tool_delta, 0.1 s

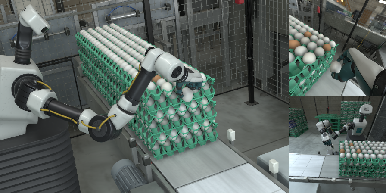R 80 595 1389, -8 92 39, 78 -19 60, 24, tips 15 20 125, 15 74 125, 6 44 67, -10 41 59, -21 41 54. Camera 1516, -5 39 92, 99 13 0

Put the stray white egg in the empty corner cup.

R537484457501499496485t499506499i501495500m500500500r500501499l501500500
